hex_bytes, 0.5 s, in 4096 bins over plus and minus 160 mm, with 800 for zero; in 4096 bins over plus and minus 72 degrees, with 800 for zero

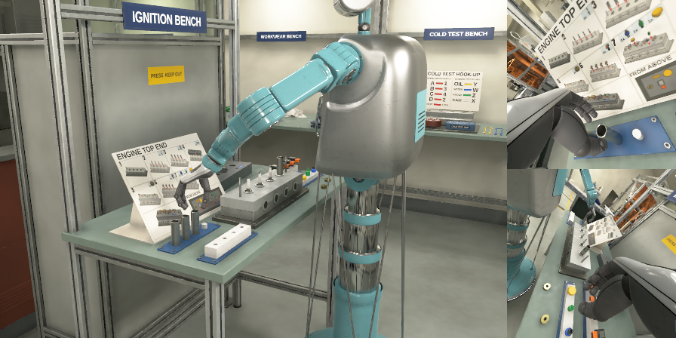R 327 308 1997, 0 100 0, -85 0 -53, 22, tips 15 28 124, 24 65 126, 7 66 125. L -185 470 1382, 0 100 0, 100 0 -6, 41, tips 15 -19 124, 24 -75 126, 6 -75 126. Base. Camera 572, 0 25 97, 100 0 0

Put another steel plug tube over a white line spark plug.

800800800800800800C558008008008008008008008008007FB7F99B2800800800906800800800800800800800800800800800800
